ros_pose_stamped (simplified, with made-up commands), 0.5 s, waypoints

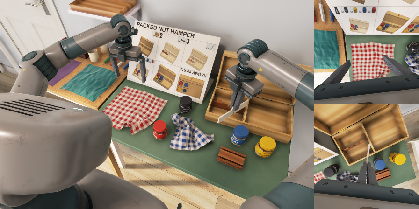R 631 -252 931, 4 -2 -100, -63 -78 -1, 4. L 683 235 927, 0 0 -100, 0 -100 0, 128. Base. Camera 28 -169 1569, 61 26 -75, 33 -94 -5
right_pose: {position: {x: 0.6308, y: -0.2518, z: 0.9306}, orientation: {x: 0.942, y: -0.335, z: 0.023, w: 0.001}}
right_gripper: {position: 0.0036}
left_pose: {position: {x: 0.6833, y: 0.2352, z: 0.9274}, orientation: {x: -1.000, y: 0.000, z: 0.001, w: 0.000}}
left_gripper: {position: 0.1280}
base: {forward: 0.0000, left: 0.0000, turn_left: 0.000}

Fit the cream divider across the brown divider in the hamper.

right_pose: {position: {x: 0.7245, y: -0.2355, z: 0.9229}, orientation: {x: 0.998, y: -0.048, z: 0.037, w: 0.004}}
right_gripper: {position: 0.0000}
left_pose: {position: {x: 0.6833, y: 0.2354, z: 0.9268}, orientation: {x: -1.000, y: 0.000, z: 0.001, w: 0.000}}
base: {forward: 0.0000, left: -0.0001, turn_left: 0.000}
